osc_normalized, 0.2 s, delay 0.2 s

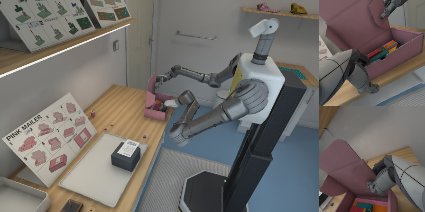R 644 -289 143, 0 91 -41, 100 0 0, 7, tips 18 42 130, 24 63 132, 6 68 133, -11 72 131. L 496 -145 33, 10 -13 -99, -99 -1 -10, 56, tips 13 -14 134, 25 -87 136, 6 -87 136, -11 -88 131. Base. Camera 294 1006 851, 19 -81 -55, -96 -27 7

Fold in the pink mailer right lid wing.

[0.000, 0.000, 0.000, 0.000, 0.000, 0.000, 1.00, -0.006, -0.006, 0.006, 0.000, 0.000, 0.000, 0.000, -0.006, 0.004, 0.000, -0.008, 0.000, 0.000, 0.000, 0.000, 0.000, 0.000, 0.000, -0.14, 0.000, 0.000, 0.000, 0.000, 0.000, 0.000, 0.000, 0.000, 0.000, 0.000, 0.000, 0.000, 0.000, 0.000, 0.000]
